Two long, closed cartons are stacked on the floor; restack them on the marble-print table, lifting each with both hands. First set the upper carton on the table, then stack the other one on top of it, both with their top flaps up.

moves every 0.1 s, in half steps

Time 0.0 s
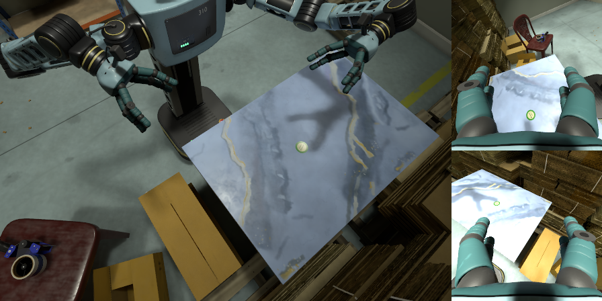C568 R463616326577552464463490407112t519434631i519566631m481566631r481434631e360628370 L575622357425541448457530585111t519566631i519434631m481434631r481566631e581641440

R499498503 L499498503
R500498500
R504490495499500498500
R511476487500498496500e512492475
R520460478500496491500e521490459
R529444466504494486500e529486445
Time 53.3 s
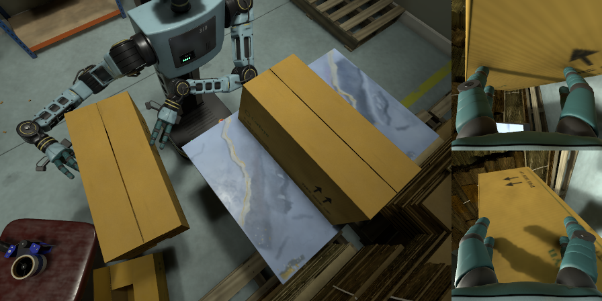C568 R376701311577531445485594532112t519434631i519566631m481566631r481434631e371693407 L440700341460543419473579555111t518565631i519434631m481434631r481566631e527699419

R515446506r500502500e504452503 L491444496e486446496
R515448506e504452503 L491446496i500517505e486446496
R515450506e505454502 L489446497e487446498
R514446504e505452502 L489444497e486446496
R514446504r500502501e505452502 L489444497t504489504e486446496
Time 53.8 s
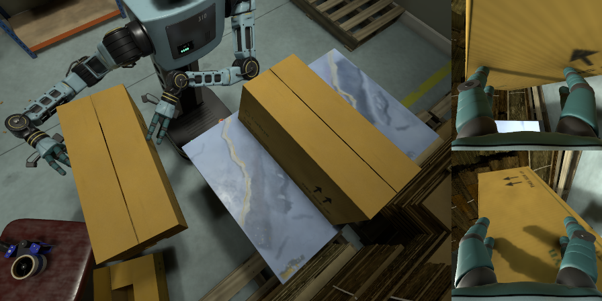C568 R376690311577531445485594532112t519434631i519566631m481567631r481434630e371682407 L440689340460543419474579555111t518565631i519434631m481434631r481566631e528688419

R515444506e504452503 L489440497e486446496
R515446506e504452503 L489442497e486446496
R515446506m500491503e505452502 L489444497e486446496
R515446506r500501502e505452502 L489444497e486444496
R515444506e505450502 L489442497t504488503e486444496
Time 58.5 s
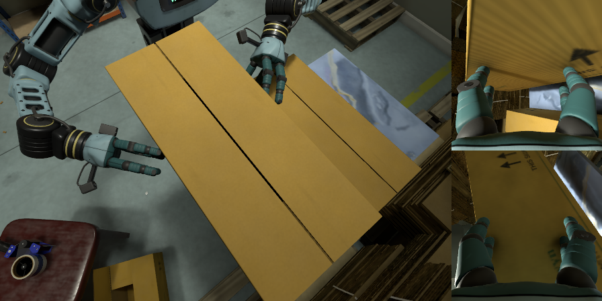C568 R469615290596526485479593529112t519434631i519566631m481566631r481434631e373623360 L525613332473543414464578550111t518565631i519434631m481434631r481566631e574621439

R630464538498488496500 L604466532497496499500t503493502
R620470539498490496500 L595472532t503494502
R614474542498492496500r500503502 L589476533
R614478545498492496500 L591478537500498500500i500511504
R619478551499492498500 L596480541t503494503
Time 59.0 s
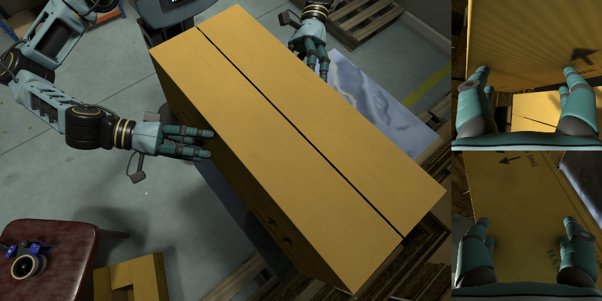C568 R493610296597524492479594528112t519434631i519566631m481566631r481433631e380615348 L548608340475542413463579549111t519565631i519435631m481434631r481566631e581617454

R627478558499492498500 L606480547
R633480564498494496500 L611484553
R637482571498494496500 L613488557
R634486575498494496500m500489503 L612492559500500500500i500510503e505482563
R634492577r500504502 L612498562500502500500t502494501e502482558
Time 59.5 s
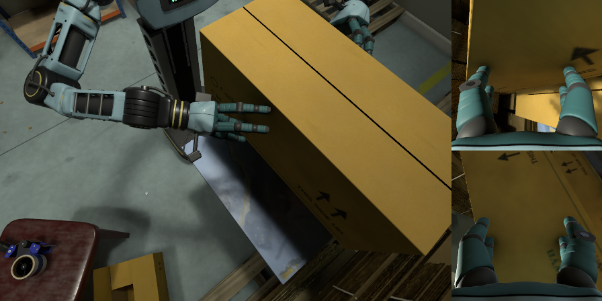C568 R517608307597524497478594528112t519434631i519566631m481566631r481433631e397619338 L572605351475542413462579549111t519565632i519435632m481434631r481566631e583612470

R629500577 L609504561i500509503
R620508578498498496500r500505502 L601512559500502500500t502495501
R608514573 L587520555500502500500
R589522563m500490503r500506502 L569528547
R572530552499500498500 L551534536i500509503
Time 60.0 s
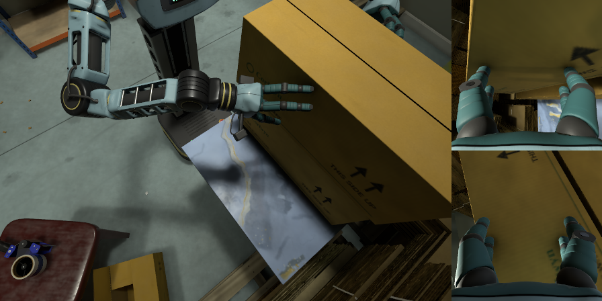C568 R541611322597523498479594528112t519434631i519566631m481566631r481433631e415624335 L597609365473540413462579548111t519566631i519435632m481434631r481566631e583611480

R552538540 L531542524i500508503
R534542529 L514544513502502499500
R520542519r500506501 L500542504i500508502
R513534511 L490536499i500507502
R506524506 L489528497
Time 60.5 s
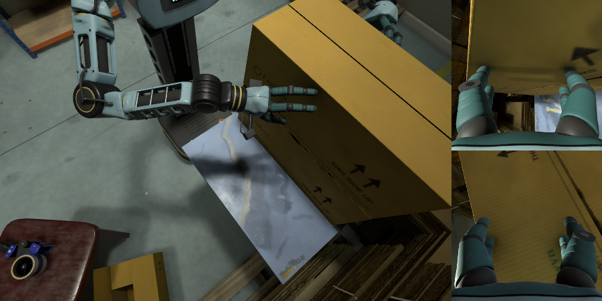C568 R546619326597522498479594528112t519434631i519566631m481566631r481434630e420629338 L602616369472540413462579549111t518566631i519435632m481434631r481566631e581613482

R502516504m500489504r500506502 L490518499t503495503
R497508499 L495510503i500506502
R493504495 L500506504
R487502489r500506503 L504502507
R486500487 L508498510t501497500i500502500
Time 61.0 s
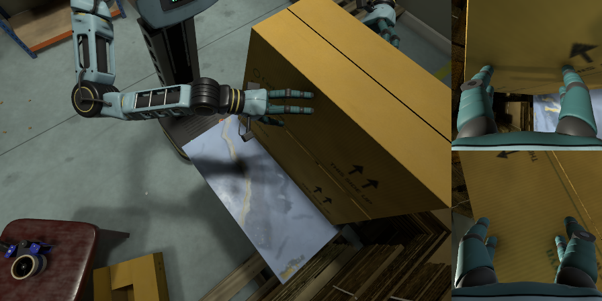C568 R545621325597522498479594527112t519434631i519566631m481558634r481439633e419629338 L603619369472541413463579549105t521562633i519440633m481434631r481566631e581614482

Rm500500501r500498500 Lt500499499i500496498
R493498495m500507498r500495499 Lt498504498i500494498
Rm500509497r500495498
Lt498504499
Li500498499
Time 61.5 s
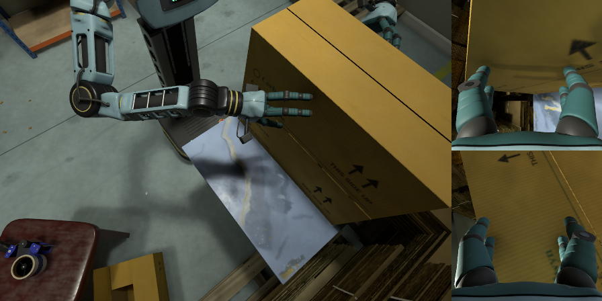C568 R544621324597522498479594527112t519434631i519566631m481564632r481435631e418629338 L603619370472541413463579549111t519565632i519435631m481434631r481566631e581613483

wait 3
R494500501 L495498503
hold
hold
L496498502
hold
hold
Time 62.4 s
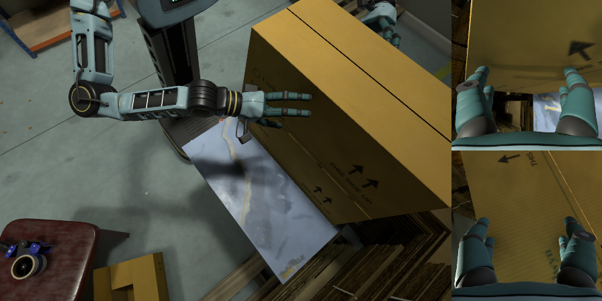C568 R544621324597522498479594527112t519434631i519566631m481566632r481434631e417629338 L603619370472541413463579549111t519566631i519434631m481434631r481566631e581613483

R478498489 L516498516
R458498477 L532498533
R432498467500502500500 L551500556498502501500
R414498463 L558502573497506504500e500488516
R401498470498504501500 L559502586496508505500
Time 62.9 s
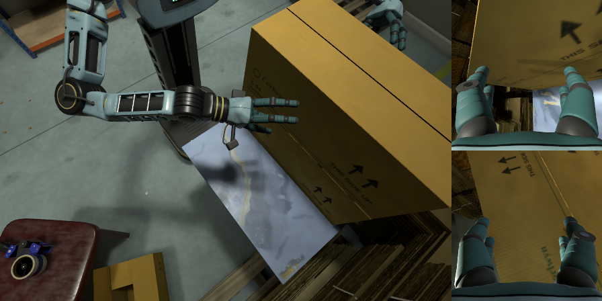C568 R534621319597522497479594528112t519434631i519566631m481566632r481434631e408626338 L611619378470540413463579549111t519566631i519434631m481434631r481566631e581612486

R401498477499504503500 L553504589496508505500
R409498488499504503500 L542504584496508505500
R425498496 L530504572497506504500
R452498499500502500500 L517502548
hold
